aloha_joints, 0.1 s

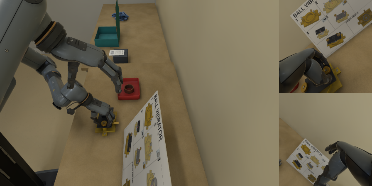R joints 75 73 -30 112 -101 101 -129, 482 -149 473, 0 0 -100, 100 0 0, 96, tips 17 -13 122, 29 106 123, 6 107 125, -18 107 121. L joints 13 36 -55 124 0 -78 60, 448 52 66, -1 -2 -100, -99 13 0, 33, tips 17 -22 123, 26 -71 125, 6 -71 124, -13 -40 66. Torso joints 750. Base. Camera 551 -532 778, 9 73 -68, 99 -13 -1
[0.222, 0.625, -0.966, 2.162, -0.009, -1.365, 1.055, 0.34, 0.017, -0.022, 0.123, 0.026, -0.071, 0.125, 0.006, -0.071, 0.124, -0.013, -0.040, 0.066, 1.310, 1.280, -0.530, 1.953, -1.755, 1.762, -2.256, 1.00, 0.017, -0.013, 0.122, 0.029, 0.106, 0.123, 0.006, 0.107, 0.125, -0.018, 0.107, 0.121, 0.750, 0.000, 0.000, 0.000]

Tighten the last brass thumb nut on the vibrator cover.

[0.200, 0.437, -0.976, 2.066, -0.218, -1.625, 1.316, 0.24, 0.017, -0.027, 0.123, 0.026, -0.066, 0.125, 0.006, -0.066, 0.124, -0.013, -0.041, 0.066, 1.311, 1.278, -0.531, 1.953, -1.756, 1.763, -2.255, 1.00, 0.017, -0.013, 0.122, 0.029, 0.106, 0.124, 0.006, 0.107, 0.125, -0.018, 0.107, 0.121, 0.750, 0.000, 0.000, 0.000]
